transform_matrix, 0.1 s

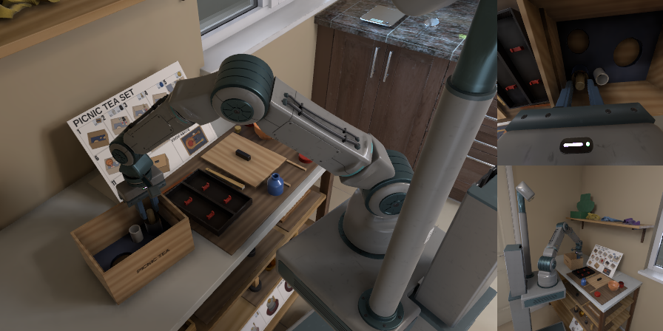R 494 380 98, 0 0 -100, -8 100 0, 28. Base. Camera -226 583 892, 59 -44 -68, -62 -78 -3
matrix: -0.997 -0.080 0.003 0.494 -0.080 0.997 0.004 0.380 -0.003 0.004 -1.000 0.098; gripper: 0.028
base: 0.000 0.000 0.000

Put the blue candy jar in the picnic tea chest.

matrix: -0.997 -0.080 0.004 0.492 -0.080 0.997 0.005 0.377 -0.004 0.005 -1.000 0.138
